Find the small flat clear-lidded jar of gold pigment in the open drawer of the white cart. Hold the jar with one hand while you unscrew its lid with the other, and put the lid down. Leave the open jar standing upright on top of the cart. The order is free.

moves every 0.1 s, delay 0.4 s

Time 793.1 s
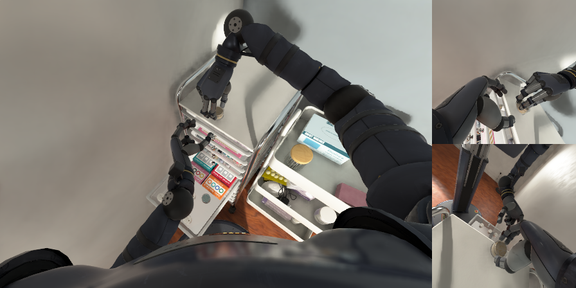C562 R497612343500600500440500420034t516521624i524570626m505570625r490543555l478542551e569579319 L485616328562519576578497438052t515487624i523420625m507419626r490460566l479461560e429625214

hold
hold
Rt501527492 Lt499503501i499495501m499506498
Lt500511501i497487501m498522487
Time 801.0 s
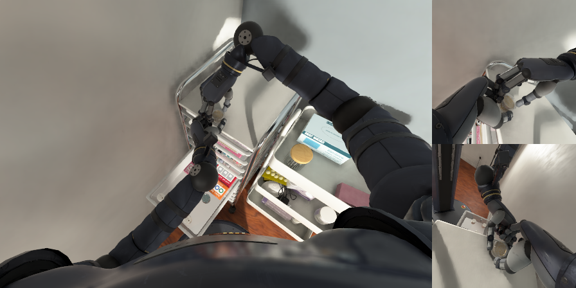C562 R497617344500600500420500440043t515518624i523576626m506575625r490540566l479539560e575584315 L497621343558531576580500440019t515476624i515430625m506455562r490458556l478458551e435627236

Rt501518496i499491498m500493498r500500499l500500499
Rt503534489i498484495m499486494r500500497l500500497
Rt505544482i498478493m499481492
Rt505542483r500500497l501500497
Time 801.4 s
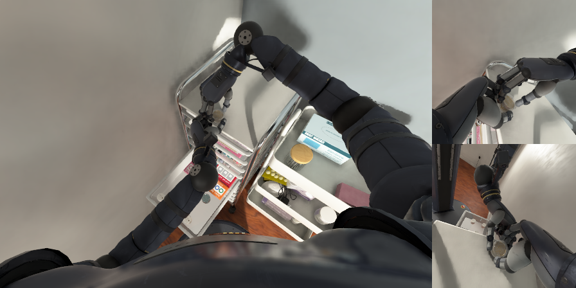C562 R497617344500600500420500440038t515518625i524572626m506572625r490540566l479539560e575584315 L497621343558531576580500439019t515476624i515430625m506455562r490458556l478458551e435627236

Rt505542483i497477493m500481493r500500497
Rl501501498
Rr500500497l500500498
R500502500
R500504500500499500500t506542482i496477492r500501497l500500498
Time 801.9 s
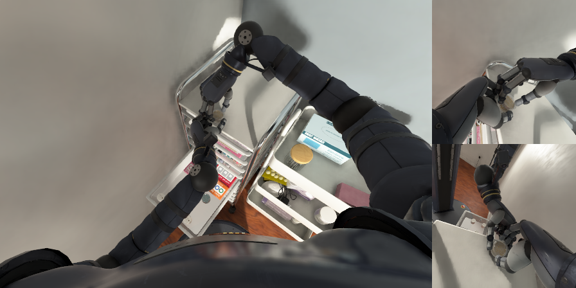C562 R497617344500600500420500440033t514522624i525571625m506570624r490540563l479540557e575583315 L497621343558531576580500440019t515476624i515430625m506455562r490458556l478458551e435627236

R500506500500495500500
R500507500500490500500
R500507500500485500500r500501499l500501499
R499506500499482500500
R499506500499481499500t500542482r500501499l500501499
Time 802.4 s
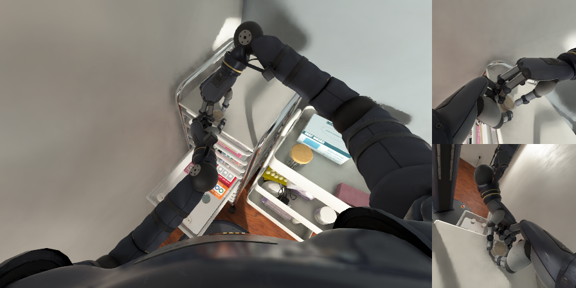C562 R497617344500600500420500440033t515522624i524571625m506570625r490540559l479540553e575584316 L497621343558531576580500440019t515476624i515430625m506455562r490458556l478458551e435627236

R500506500500480499500
R500505500500479499500 L500499500500500500500
R500505499500479500500t493542482i499475492m501484494r499501499e486489508
R500505499500480500500e490482510
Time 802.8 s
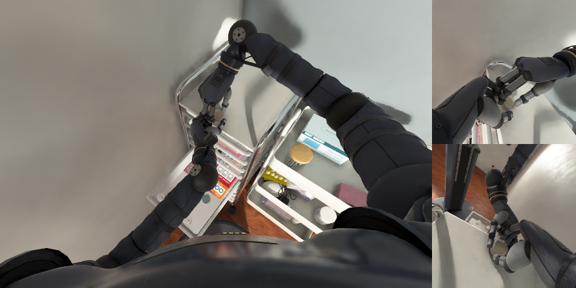C562 R497617345499600500434500425033t520522624i523572625m505569624r490542557l478541552e570582318 L497621343557531576580500440019t515476624i515430625m506455562r490458556l478458551e436627236

R501505499500481499500e491480509
R501505499500487499500t491542482m500487495e492488506 Lt505457481i507539483r500499500
L500500501
hold
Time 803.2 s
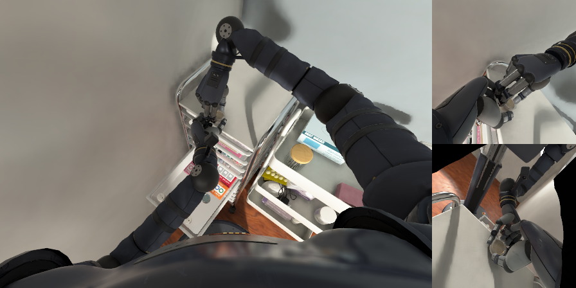C562 R496617345499600500458500409032t523522624i523572625m505566624r490542556l478541551e564578321 L497621343557531576580500440020t516477624i515431625m506455562r490458556l478458551e436628235

Rt490542482
hold
R501507499500495500500
R501508499500490500500t490542482e494494503
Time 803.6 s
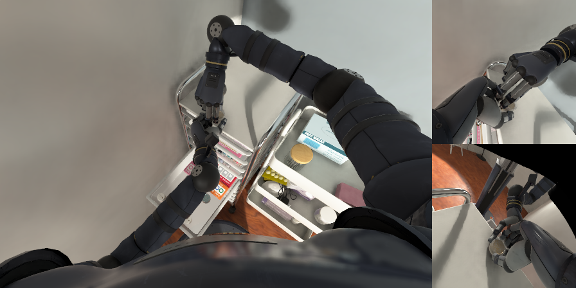C562 R496617344500600500474500404032t523522624i524572625m505566624r490543556l478541551e561573324 L497621343556531577581500441020t517477625i515431624m506455562r490457556l478458551e437628236

R500508498500476500500e485480508
R500506498500465499500t502538484i497475492m501491497e476471510 Lt502457481i507538483
R502503499500474499500t515534485i497475492m500489496e484480506 L497499501
hold
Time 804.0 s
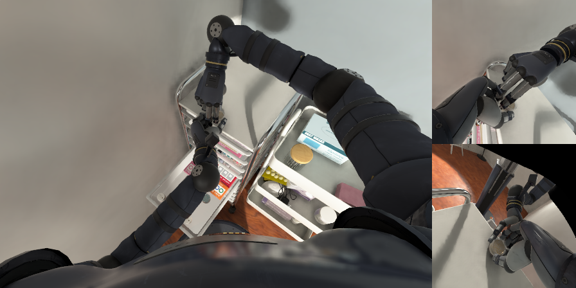C562 R496617345500600500475500403032t519522624i524572625m505566624r490543556l478541551e561573324 L497621343556531577581500441020t517477625i515431624m506455562r490457556l478458551e437628236

R505502500t510536483i497473492m499493498
R505500500t509538481i496471490m500498500e501493501
Rt508539481i497470490m500500502 Lt499457481
R503501499t509539480i499470490m500499501
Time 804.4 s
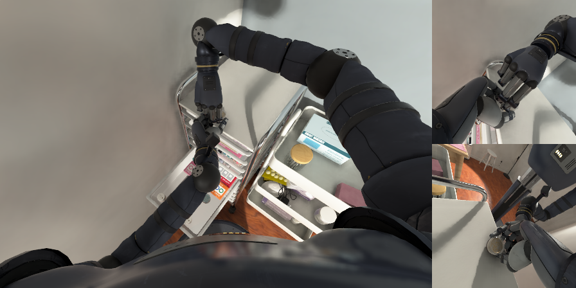C562 R495618344499600500508501400016t507532622i523569625m506556620r490543556l478541551e554563327 L497621343557531577581500441020t519478625i515432624m506455562r490457556l478458551e437628235

Rt508539480i498469489m500498500
hold
Rt503531487i496477492
Rt501511497i500492498m499500500 Lt498456481
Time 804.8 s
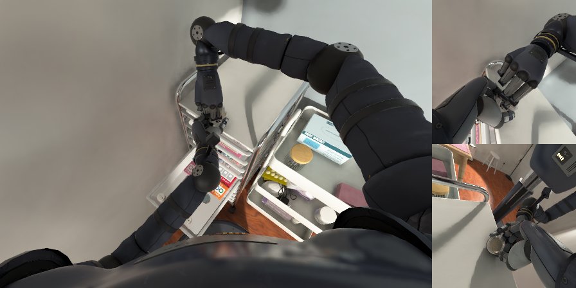C562 R495618344499600501512501401010t510533623i522568626m506549619r490543556l478541551e554561327 L497621343557530576580500440020t519478625i515433625m506455562r490457556l478458551e437628235

Rt501499500i501501500m500502500
Rt501498500i501502500m500503501
Rt501498500i501502500m500504501
Rt501498499i501502499m500505500
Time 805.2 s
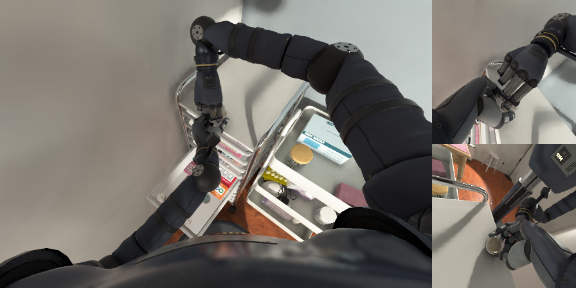C562 R495617344499600500511501401010t511533623i524568627m506548619r490543556l478541551e554561327 L497621343556530577581500441020t519479625i515433624m506455562r490457556l478458551e437628236

Rt504490500i500508498m501520503r500500503l500499502
Rt505483501i499512498m501527505r500499504l501498505
Rt506483501i499513499m501531504r500498507l500499504
Rt503492500i500512499m500515502r500499504
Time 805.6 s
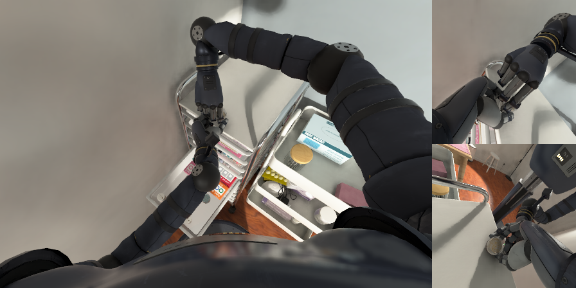C562 R495618344499600500512500401017t510529623i525572627m505550620r490543556l478541551e554561327 L497621343557530576580499440020t516479625i515433625m506455562r490457556l478458551e437628236

Rt500500501i501511500m500509502r500501503l500500502
Rt499503501i502511500r500500502
Rt499503500r500500502l501500502
Ri503511500m499502501l501500502
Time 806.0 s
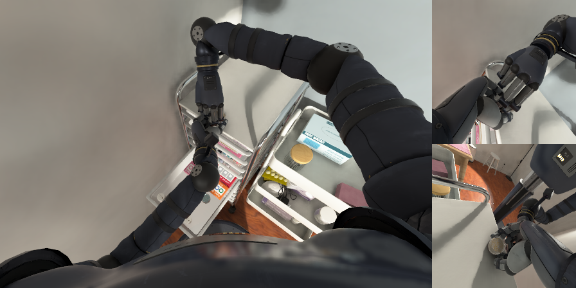C562 R496618344500600500513500401043t514516624i523576625m506572623r490542560l478540555e554561327 L497621343557530576580500440020t514479624i515432625m506455562r490457556l478458551e436627235

Rm499501501r500500501
Ri504511500r500499501
Ri504512501m499500501l500499501
R502500498t500502500i503502501m499497500r500499501
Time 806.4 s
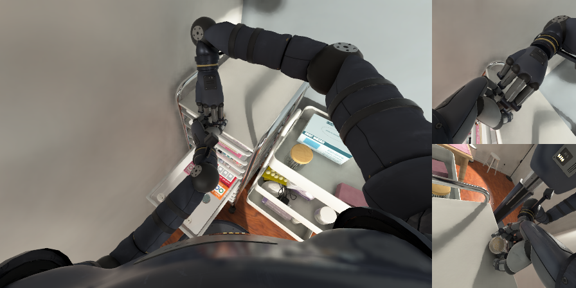C562 R496618344500600500513500401050t515515624i522579624m507581625r490541565l479540558e554561327 L497621342558530576580500440020t514479624i515433625m506454562r490457556l478458551e436627235

R504498498500506499500t500505500i502499501
R506496499500514499500t501517497i501493499m499492498r500500498l501501498
R506495500500518500500t500505500i501499500m500497499r500500499l501500500
R505496500499518500500t500496500i502502500m500500501r500500501
R504497500499518500500t501494501m500502501r500500501
R502499500500520500500t502495501 Lt506456482
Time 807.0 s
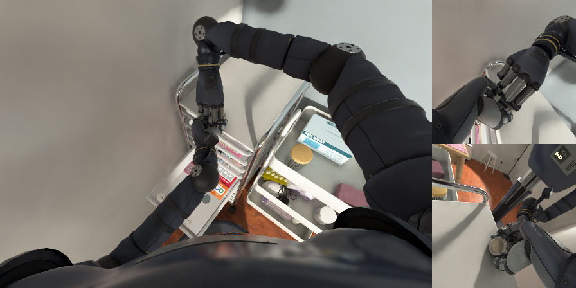C562 R496617344500600500506500400043t515519624i522575625m507578625r490540566l478539560e555561327 L497621343558530576580500440021t514479624i515433625m506454562r490457556l478458551e436627235

R501500500500531500500t501498501i501503501e529503494
R501499500500539500500t500501500 Lt506456481
R501499500500527501500i500501500
R500500500500510501500i499499500
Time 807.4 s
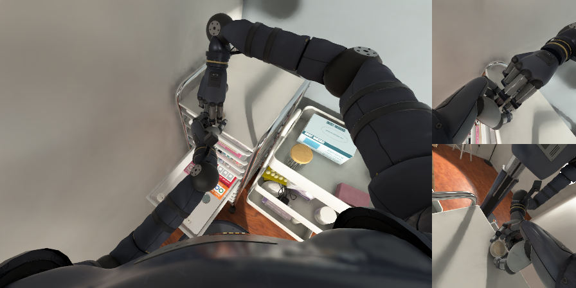C562 R498616344500600500478500402043t515517624i524575625m506576625r490540566l479539560e562562326 L497621343558530576580500440020t512478624i516432625m506454562r490457556l478458551e436627236

hold
Ri500499500
Lt504466489i505529489
Lt501488498i501510498
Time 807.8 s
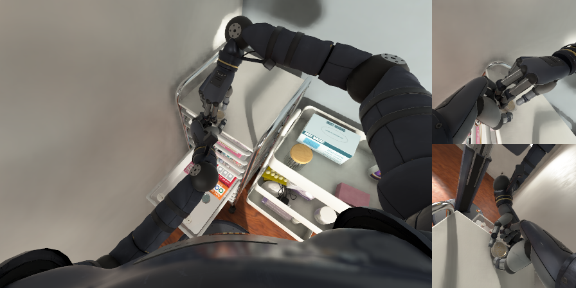C562 R498616344500600500440500420045t515517625i524577626m506576625r490540566l479539560e574564324 L496621343557530576580500440020t514478624i516432625m506454562r490457556l478458551e435627236

Lt500501500i493499500
Lt502504500i486497500
Lt500504500i496498499
Lt500504499i499497499
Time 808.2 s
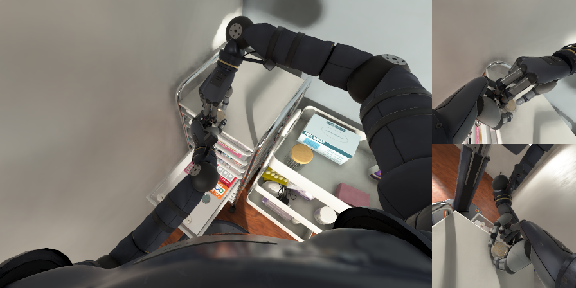C562 R498616344500600500440500420044t515517624i524576626m506576625r490540566l479539560e575564323 L497621343557530576580500440018t512477624i530434625m506454562r490457556l478458551e436627236

Lt501504500i499495500m500501505r500502503l500502504
Lt501501500i499497500m500501506l500501503
Lm500500506r500502506l501502506
Lt501498500m500500506r500500504l501500503
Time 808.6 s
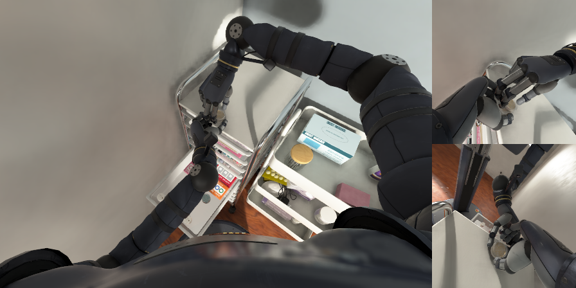C562 R498616344500600500440500420044t515517624i524576626m506576625r490540566l479539560e575564323 L497621343557531576580500440025t514482624i516429625m506454562r490457556l478458551e436627236

R500500500500501500500 Lm500501505r500500503l500500503
R500500499500507500500 L501500499m500501504r500500502l500500502
R500501499500513500500 L502500499t500496500i500503500r500501504l500501503
R500501499500515500500e515498495 L502500499i500504500l501501502
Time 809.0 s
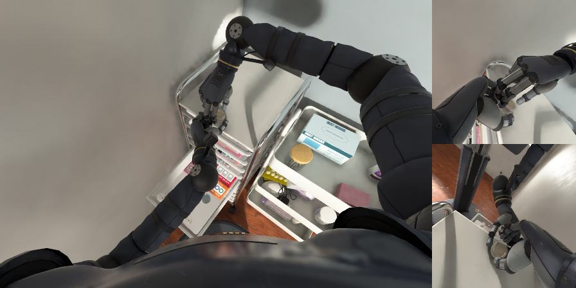C562 R498616344500600500440500420044t515517624i524576626m506576625r490540566l479539560e575564323 L497621343557531576580500440029t515484624i515425625m506455568r490459560l478460555e436627236

R500502499500516500500 Lt500496500i500504500
R500502500500515500500 Lt500497500i500504500
R500502500500513500500 Lt500501500i500501500
R500501500500508500500 Lt501485497i502515496m500500498r500500498l500500499
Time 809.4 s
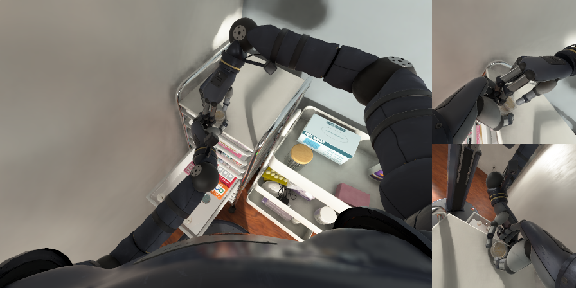C562 R498616344500600500430500429044t515517624i524576626m506576625r490540566l479539560e578565322 L497621343557531576580500440024t515481624i515426625m506457574r490460565l478461559e436627235

Lt502472492i503527491m500500497r500500497l500500497
Ri500503500 Lt503470491i504528490m500500497r500500497l501500497
Lt502470490i504528490m500500497r500500497l501499497
Ri499504500 Lm500500497r500500497l501499497
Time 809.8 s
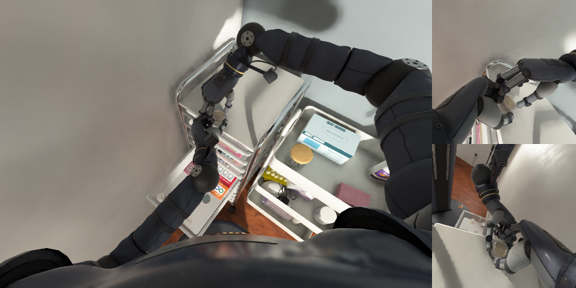C562 R498617344500600500418500443043t515517624i524574625m506576625r490540566l479539560e583564320 L497621343557531576580500440022t515479624i515428625m506456574r490460566l479461560e436627235

Lm500500497r500500497
Rt500504500i500497500m500496500 Li505529490m500500497r500500497l500500498
R499501499t500505500m500495500
Rt500505500i500496500m500495500 Lm500500497r500499497l500500498
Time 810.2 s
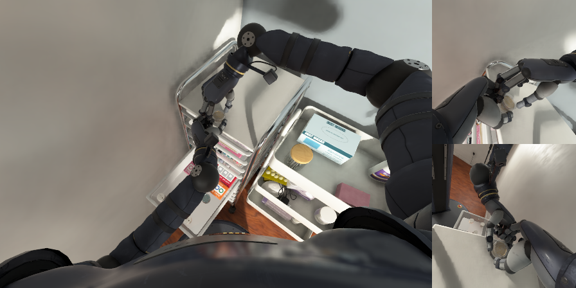C562 R498617344500600500416500445043t515517624i524575625m506576625r490540566l479539560e584564320 L497621343557531576580500440019t515477624i515430625m506456571r490460563l479461556e436627235

Rt500499500i500496500m500498500 Lt502479494i504522494m500500497l500499498
Rt500502500i500501500 Lt502482495i503519495m500500497
Rt501518496i499494498m500492497r500500499l500501499 L500500500t502482496m500499498r499499499l500499499
Rt503535489i499486496m500485494r500500497l500500497 Ll500499499
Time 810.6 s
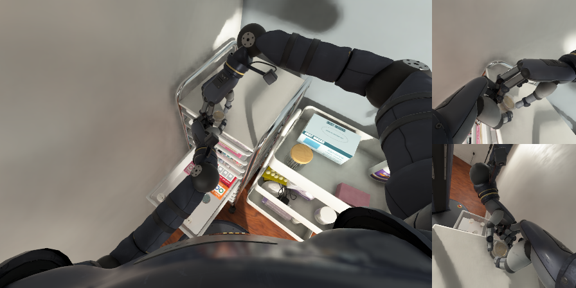C562 R498617343500600500416500445039t515519625i524574625m506573625r490540566l479539560e584564320 L497621343557531576580500440019t515477624i514430625m506456567r490460559l479460553e436627235

R500500499t505544482i498479494m499480492
Rr500500497l501500497 Lr500498499
R499502499500497500500i497479494m499479492r500500497 Lt502477493i504523493
R499504500500493500500l501501498 Lt503473491i505527491
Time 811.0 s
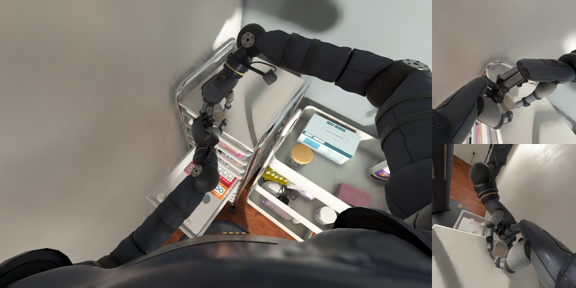C562 R498617343500600500416500445036t515520624i523572625m506571625r490540565l479539559e583564320 L497621343557531576580500440020t515477624i515430625m506455563r490459557l479459551e436627235

R499504500500487500500r500500497l500501498 Lt503469489i505531488
R499504500500482500500 Lt504465487i505535486
R499504500499479500500r500501497l500500498 Lt504462485i506538483
R499504500499478500500 Lt504468489i506532488m500500499
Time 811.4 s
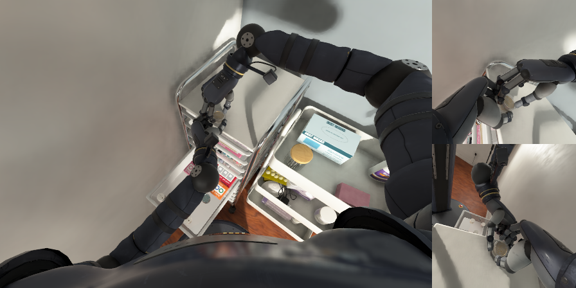C562 R498617343500600500417500444034t514522624i524571625m505571625r490540562l479539556e583564320 L497621342557531576580500440020t515477624i515430625m506455563r490457556l478458551e436628235

R499504500500478500500t498542483i498478494m501482493r500501498l500501498e479497507 Lt503469489i505530489
R499504499500477499500e478495507 Lt504464486i506533487
R499504499500477499500t493542482r500501499 Lt504460483i506537484
R499504499500477500500t490542482m501485493l500501499 Lt503458482i504538483
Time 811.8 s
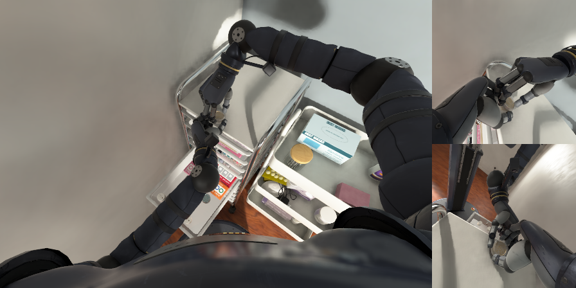C562 R498617344500600500433500426033t520522624i523571625m504569624r490540559l479540553e577565323 L497621343557531576580500440019t515477624i515430625m506455563r490457556l478458551e436628235

R500504499500477500500t487542482m501485494r500501499
R500504499500478499500 Lt503457481i506537483
R500504499500485499500t484541482i499477493r499501499
Rt482541482
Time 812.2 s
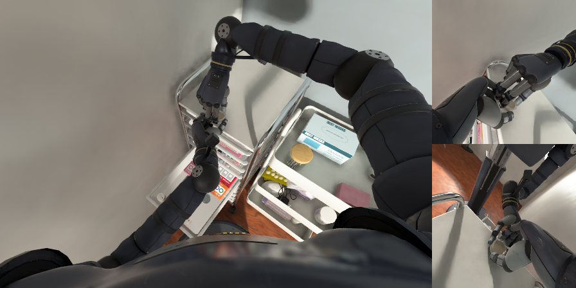C562 R497617344500600500464500407031t527523624i522572625m504566624r490541557l478541551e568563325 L497621342557531577580500441020t516478624i516432625m506455562r490457556l478458551e437628235

Lt502457481i506535484m500500501
hold
R500504500500496500500
R500504499500490500500
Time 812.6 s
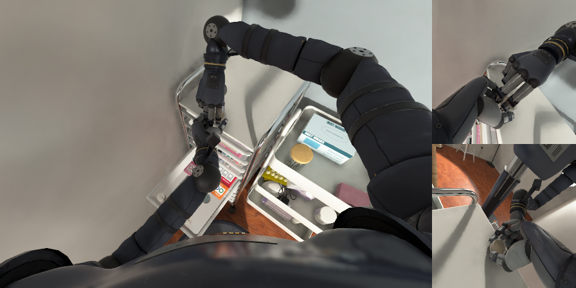C562 R497617343500600500485500401031t529523623i522572625m504566624r490542556l478542551e561563326 L497621343556531577581500442020t517479625i515433624m506455562r490457556l478458551e437628235

R500503499500484500500
R500503499500481500500
R500503499500482500500e486495502
R500503499500487500500
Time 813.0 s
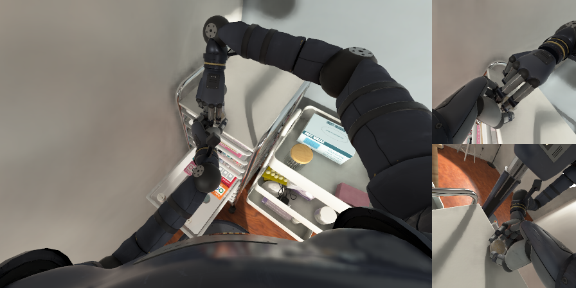C562 R497617343500600500487500401031t529524623i522572625m504566624r490543556l478542551e561563326 L497621343555531577581500442021t517479625i516432624m506455563r490457556l478458551e437628235

hold
hold
hold
R501502500500508500500
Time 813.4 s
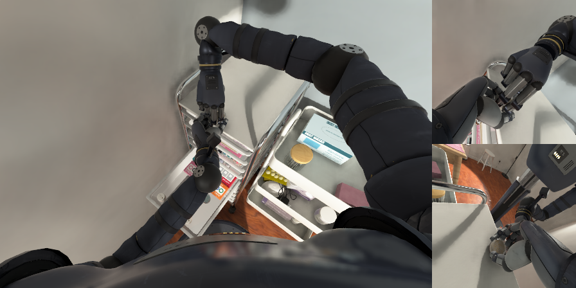C562 R497617343500600500508500400030t529524623i522573625m504566624r490543556l478542551e556562327 L497622343555531577581500442021t518479625i516432624m506455563r490457556l478458551e438628235

R501501501500519500500t489533488i500482495m501488495
R502501500500522500500t501512498i500494499m501493498 Lt502461483i505540483
R502501499500523500500t509500500i499501500m499496499 Li505542482
R501500499500523500500t509499499i499503500m499498499e522502496 Lt504463484i505543480
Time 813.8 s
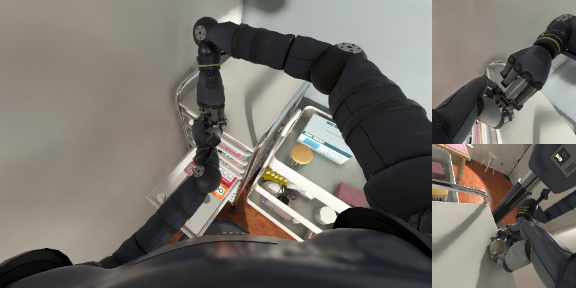C562 R497617343500600500508500400032t524523624i522573625m504568625r490543556l478542551e555561327 L497622343556531577581500442020t517477624i516431624m506455563r490457556l478458551e438628235

R501500500500524500500t508499499i499504500m499501499 Lt505466487i505540483
R501500500500527501500i499504500 Lt505470489i504537486m500500499
R501500500500530501500i499501500m500501500 Lt504475492i503532489
R501500500500533500500i500497500e530500491 Lt504474491
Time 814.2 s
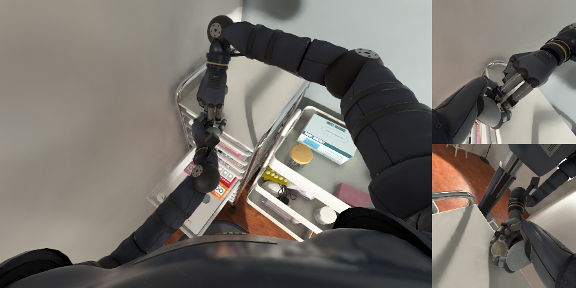C562 R497617343500600500473500404037t521519624i523573625m504569625r490543556l478542551e563563326 L497621342557530576580500440018t513474623i517428625m506455563r490457556l478458551e436628235

R500500500500532500500i500497500 Lt502480494i504524493
R500500500500519501500 Lt502483496i504520495
R500500500500506501500
Rm500499500
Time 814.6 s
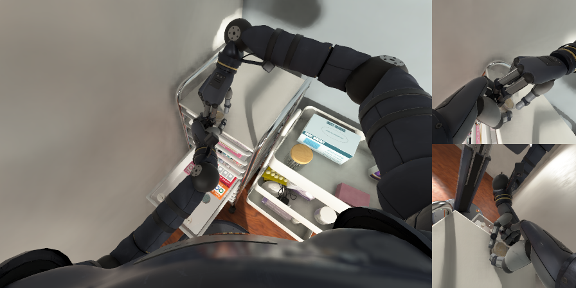C562 R498617343500600500436500423040t528519624i522576625m504572625r490543556l478542551e574565323 L497621343557531576580500440019t514476624i514429625m506455562r490457556l478458551e436627235

Lt502481495
R500500500500499500500t497496500i500503500m500504500r500499502l500499501
R500499500500493500500t493496501i501503500m501506500r500498506l501497503
R500499500500487500500t491498501m502506500r500499504l500499504
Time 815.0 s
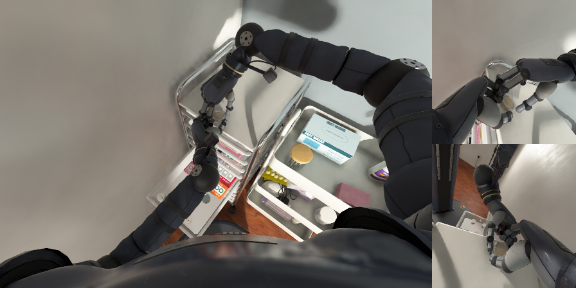C562 R498617343500600500419500441039t528519624i522573625m504572625r490543556l478542551e582564321 L497621343557531576580500440020t514477624i516429625m506455562r490457556l478458551e436628236

R499499500500490500500t492500500i501501500m502505500r500500503l501499503
R499499500500496500500i501501500m501502500r500499505l501499505
Rt497500500m501500501
R501500500l500500504
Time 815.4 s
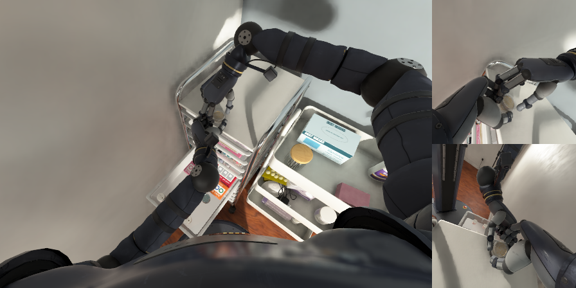C562 R498617343500600500424500435045t523516624i522576625m505576625r490541559l478540553e581564321 L497621343557531576580500440020t515477624i516429625m506455562r490457556l478458551e436628235

Rm500499500r500500502
hold
R500500500500499500500t499503500i500498500m500497500 Lt502486497i501514497
R500500500500493500500t500508499i500496499m500496499r500500499l501500499 Lt501495499i500505499
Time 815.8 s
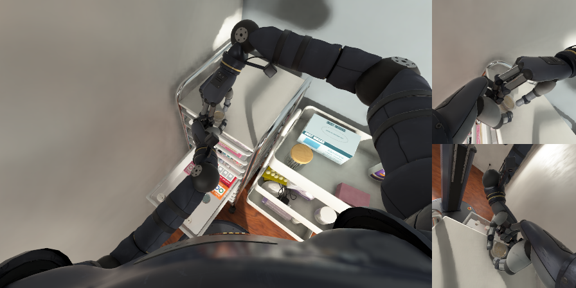C562 R498616343500600500428500430046t516516624i523577625m507578625r490540565l479539558e579564322 L497621343557531576580500440020t515477624i516429625m506455562r490457556l478458551e436628235

R500499500500488500500t500502500i500498500m500498500r500501500l501500500 Lt500501500i500499500
R499499500500491500500t500509499i500496500m500496499r500500499l500500499 Lt500502500i501498500
Rt500499501i500501501m500501501r500500501l500500501 Lt500503500i501497500
L500500499i500498500
Rt499498500 Lt500496501i498500500m500502512r500503510l501503509
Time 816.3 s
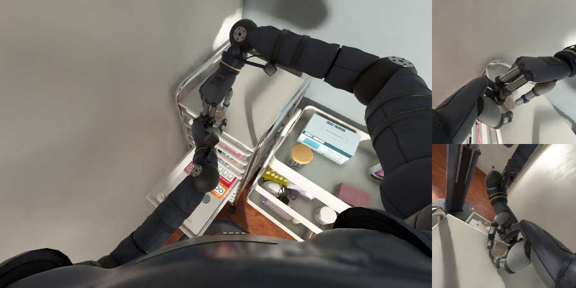C562 R498616343500600500433500426040t515520624i523574625m506574625r490540566l479539559e578564322 L497621343557531576580500440021t515477624i516428626m506455562r490457556l478458551e436628235

Li498500500
hold
Rl500500499 Lt500499500i500502500
Lt501484495i502518496m500500499r500500499l500499499
